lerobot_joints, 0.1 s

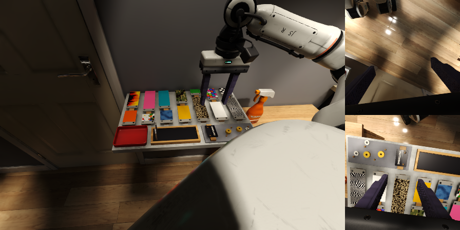R joints 111 89 -92 122 -80 106 -109, 322 -406 148, 0 0 -100, 60 80 0, 68. L joints 136 50 -112 104 121 -97 51, 405 246 255, 0 0 -100, 0 100 0, 128. Torso joints 361. Base. Head -40 46. Camera 131 -52 462, 53 -45 -72, -65 -76 0
{"right_j1.pos": 110.7, "right_j2.pos": 89.4, "right_j3.pos": -92.2, "right_j4.pos": 122.0, "right_j5.pos": -79.8, "right_j6.pos": 105.5, "right_j7.pos": -109.2, "right_grip.pos": 53, "left_j1.pos": 135.8, "left_j2.pos": 49.5, "left_j3.pos": -111.8, "left_j4.pos": 104.2, "left_j5.pos": 121.1, "left_j6.pos": -97.2, "left_j7.pos": 51.0, "left_grip.pos": 100, "t1.pos": 361.3, "forward.pos": 0.0, "left.pos": 0.0, "turn_left.pos": 0.0, "pan.pos": -40.4, "tilt.pos": 45.9}

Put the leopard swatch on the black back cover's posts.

{"right_j1.pos": 106.6, "right_j2.pos": 88.5, "right_j3.pos": -94.7, "right_j4.pos": 118.8, "right_j5.pos": -83.9, "right_j6.pos": 100.2, "right_j7.pos": -112.4, "right_grip.pos": 53, "left_j1.pos": 135.8, "left_j2.pos": 49.5, "left_j3.pos": -111.8, "left_j4.pos": 104.2, "left_j5.pos": 121.1, "left_j6.pos": -97.2, "left_j7.pos": 51.0, "left_grip.pos": 100, "t1.pos": 361.3, "forward.pos": 0.0, "left.pos": 0.0, "turn_left.pos": 0.0, "pan.pos": -40.4, "tilt.pos": 45.9}
